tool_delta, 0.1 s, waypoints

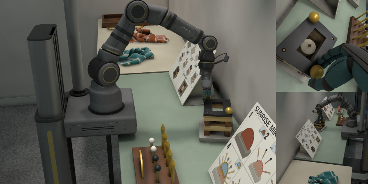R 269 694 1455, 10 94 33, -26 34 -90, 36, tips 13 15 105, 17 64 106, 4 63 106. Base. Camera 836, -1 42 91, 100 3 0

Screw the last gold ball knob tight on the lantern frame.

R501500500500486462501t500500500i500500500m500499500 B501500500
